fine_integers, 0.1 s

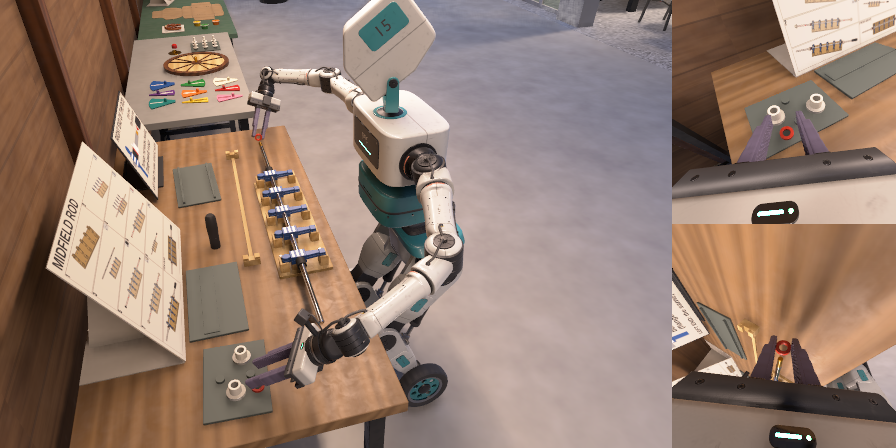R 377 -628 52, 37 56 -74, -91 5 -42, 27. L 617 562 60, 73 -37 -57, -46 -89 0, 44. Base. Camera 663 1317 994, -24 -77 -59, -95 31 -2
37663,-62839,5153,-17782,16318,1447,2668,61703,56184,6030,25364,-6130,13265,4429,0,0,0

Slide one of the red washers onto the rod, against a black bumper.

37739,-62127,5106,-17784,16293,1397,13,61700,56187,6022,25365,-6129,13263,4429,5,-4,-4
